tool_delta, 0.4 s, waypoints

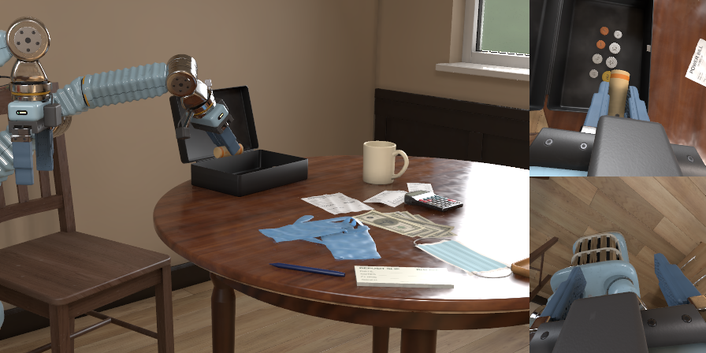R -390 336 1410, 0 100 0, -7 0 -100, 94. L -80 400 1938, 44 79 42, 69 0 -73, 25. Camera 508, 0 24 97, 100 -1 0

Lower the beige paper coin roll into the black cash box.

R500500500 L509444537516500479475
